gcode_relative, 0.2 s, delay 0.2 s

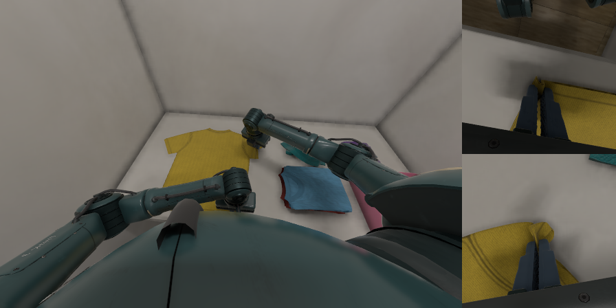R 551 -255 797, 22 -26 -94, -78 -63 -1, 3. L 285 -79 795, 6 -2 -100, 35 94 0, 6. Base. Head -14 50. Camera 103 -19 1323, 62 -16 -77, -24 -97 0

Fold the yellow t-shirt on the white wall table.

T1 G91 G1 X0.0 Y0.0 Z0.0 A0.0 B0.0 C0.0 S0.8
T2 G91 G1 X0.0 Y0.0 Z0.0 A0.0 B0.0 C0.0 S7.6
